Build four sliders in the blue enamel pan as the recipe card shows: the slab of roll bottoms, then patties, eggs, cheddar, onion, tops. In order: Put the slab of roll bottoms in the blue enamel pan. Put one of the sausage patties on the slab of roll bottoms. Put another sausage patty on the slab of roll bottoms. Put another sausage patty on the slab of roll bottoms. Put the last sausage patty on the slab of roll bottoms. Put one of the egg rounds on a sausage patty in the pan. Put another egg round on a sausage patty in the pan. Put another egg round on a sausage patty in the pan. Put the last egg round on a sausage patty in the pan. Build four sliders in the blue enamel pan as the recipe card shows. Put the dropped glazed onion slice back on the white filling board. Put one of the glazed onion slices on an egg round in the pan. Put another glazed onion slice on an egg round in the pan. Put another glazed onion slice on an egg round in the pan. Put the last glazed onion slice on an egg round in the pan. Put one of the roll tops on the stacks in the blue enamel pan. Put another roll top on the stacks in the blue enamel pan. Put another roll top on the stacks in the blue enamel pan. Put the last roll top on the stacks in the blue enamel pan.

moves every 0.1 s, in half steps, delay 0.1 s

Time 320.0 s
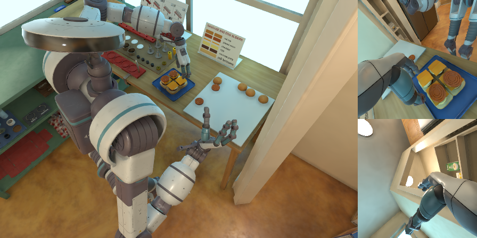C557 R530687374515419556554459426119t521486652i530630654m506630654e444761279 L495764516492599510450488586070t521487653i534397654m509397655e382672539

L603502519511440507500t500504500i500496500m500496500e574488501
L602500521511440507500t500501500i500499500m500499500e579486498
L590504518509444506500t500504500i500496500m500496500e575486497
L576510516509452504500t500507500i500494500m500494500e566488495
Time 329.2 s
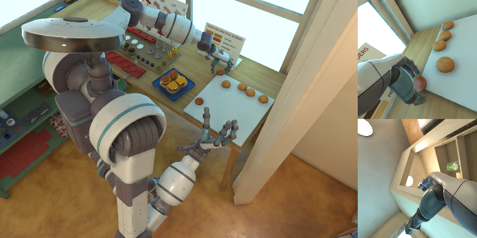C557 R530687374515419556554459426119t521486652i530630654m506630654e444761279 L555780530497600499401497484068t521488654i533398655m509400655e428673534

L504520501t500497500
L500526500t500497500
L499514502t500499500i500501500m500501500
L499502502t500501500m500500499
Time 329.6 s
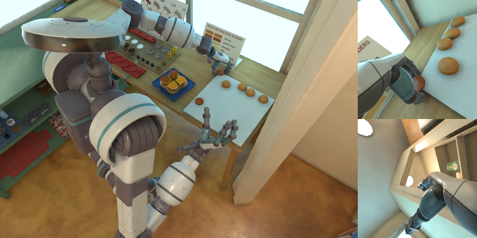C557 R530687374515419556554459426119t521486652i530630654m506630654e444761279 L556784530499600500403498475063t522484654i533400655m509401655e428677533

Lt500501500
Lt500499500m500499500
L501500498t500498500i500503500m500503501
L501500496t500494500i500506500m500507501
Lt500491500i500509500m500510500
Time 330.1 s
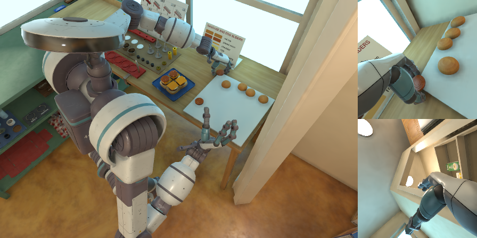C557 R530687374515419556554459426119t521486652i530630654m506630654e444761279 L556784530499600500403499475063t522484654i533401655m509401655e428677533

L501500498t500489500i500505500m500506500
Lt500496500i500506500m500505500
Lt500495500
Lt500497499i500503499m500503499
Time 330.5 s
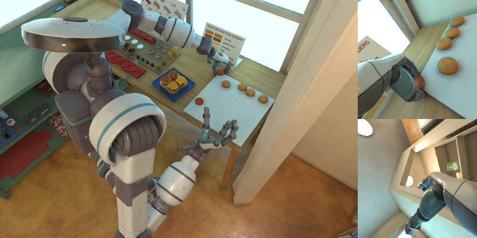C557 R530687374515419556554459426119t521486652i530630654m506630654e444761279 L556784529499600500403499475047t522477654i533409655m509409655e428677533

Lt500495499i500503499m500503499
L499500502t500495499m500503499
L498500506
L500500508
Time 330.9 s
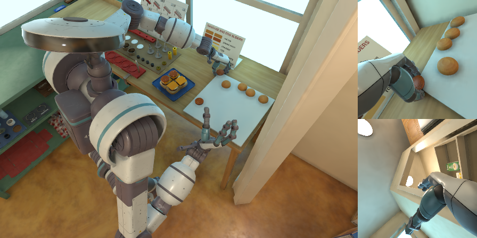C557 R530687374515419556554459426119t521486652i530630654m506630654e444761279 L556784530499600500403499475045t522476654i534410655m509411655e428677533

hold
hold
hold
L500488500
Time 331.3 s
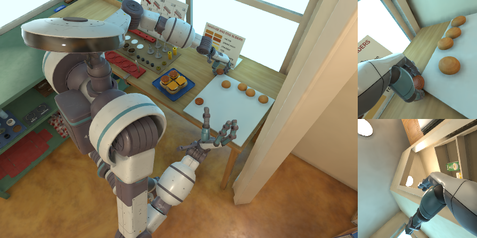C557 R530687374515419556554459426119t521486652i530630654m506630654e444761279 L556784531499600500403499475044t522476654i534411654m509411655e428677533

L498472499
L496450499
L491434496e480460511
L476422489500502500500e467450516
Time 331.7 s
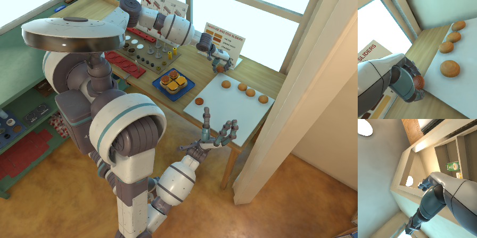C557 R530687374515419556554459426119t521486652i530630654m506630654e444761279 L555776531499600500403499475044t522476654i534411654m509411655e426675534

L457422484500504500500e447450519
L428450477500508500500e426466520
L405480469500514500500e410482520
L393500466498516501500e405492516
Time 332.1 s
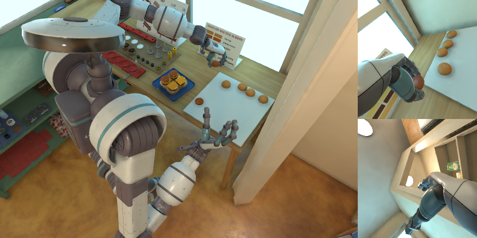C557 R530687374515419556554459426119t521486652i530630654m506630654e444761278 L544763527499600501402500479044t522476654i534411654m509411655e415665538

L391502465498516501500e402492511
L394500464500516500500e401492507
L394502464500514500500e402492503
L392502463498514501500e403494497
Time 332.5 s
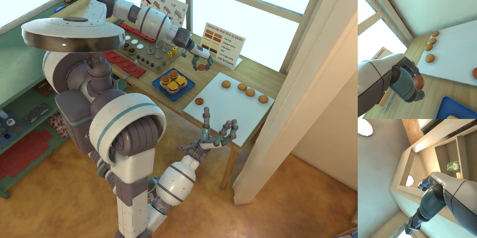C557 R530687374515419556554459426119t521486652i530630654m506630654e444761278 L518763518500600502400500492044t522476654i534411654m509411655e389664540

L394500464498516501500e403492493
L398502465498516501500e407492490
L407506469498514501500e416494488
L429506477498510501500e435496489
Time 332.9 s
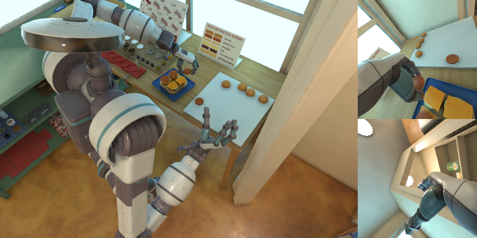C557 R530687374515419556554459426119t521486652i530630654m506630654e444761278 L499763512501600501400501501044t522476654i534411654m509411655e373663539

L455506484498506501500e459498491
L477506492e478500496
L493504496499502502500e496498499
L500502500
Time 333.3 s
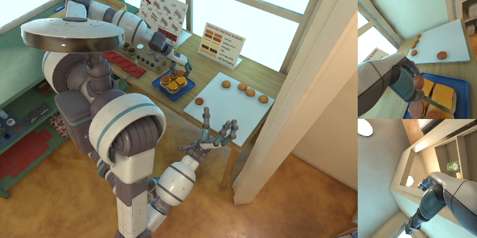C557 R530687374515419556554459426119t521486652i530630654m506630654e444761278 L490764508500600500400500506044t522476654i534411654m509411655e363663537

hold
hold
hold
L500516500
